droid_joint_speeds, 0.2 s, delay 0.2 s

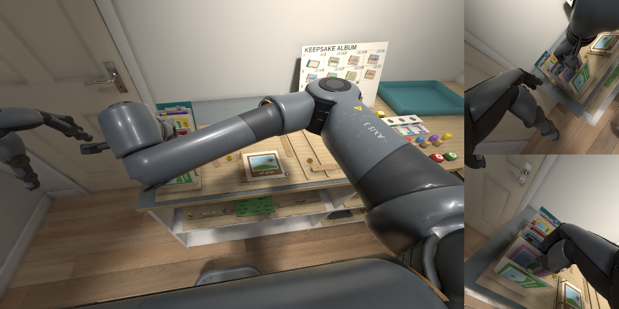R joints 84 24 -77 118 46 -101 107, 456 132 201, 6 0 -100, 100 -1 6, 0, tips 16 40 123, 24 56 124, 6 55 124, -13 41 58. L joints 67 146 -64 136 -48 46 164, 372 294 307, 0 1 -100, -94 34 0, 96, tips 17 13 122, 29 -106 123, 6 -107 125, -18 -107 121. Torso joints 676. Base. Head -8 52. Camera 125 -10 574, 61 -9 -79, -14 -99 0

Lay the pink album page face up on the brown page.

[0.00, 0.00, 0.01, 0.00, 0.01, -0.01, 0.00, 1.00, 0.000, 0.000, 0.000, 0.000, 0.000, 0.000, 0.000, 0.000, 0.000, 0.000, 0.000, 0.000, 0.00, 0.00, 0.00, 0.00, 0.00, 0.00, 0.00, 0.00, 0.000, 0.000, 0.000, 0.000, 0.000, 0.000, 0.000, 0.000, 0.000, 0.000, 0.000, 0.000, 0.000, 0.000, 0.000, 0.00, 0.00, 0.00]
